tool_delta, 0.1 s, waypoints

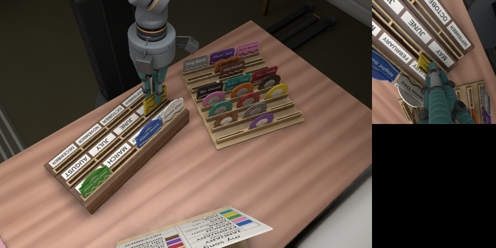R -79 659 513, -5 100 -6, -75 0 66, 14. Base. Camera 764, 0 84 54, 100 0 0

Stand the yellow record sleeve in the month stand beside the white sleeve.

R500500506500500500496 B500500500
